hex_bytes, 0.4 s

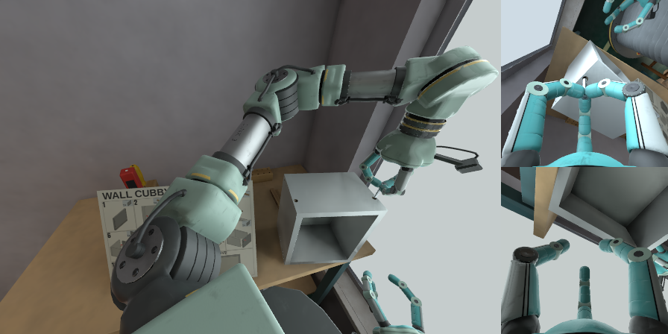R 328 495 175, 14 -5 99, 0 -100 -5, 50, tips 0 -33 147, 28 16 147, -28 16 146. L 319 285 302, 0 100 0, -29 0 -96, 2, tips 0 10 131, 8 -4 131, -8 -4 131. Base. Head 57 36. Camera 1379, 0 59 81, 100 0 0

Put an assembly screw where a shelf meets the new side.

800800800800800800A648008008008008008008008008007FD806873800800800FFF8008008007F87ED80E800800800800800800800800
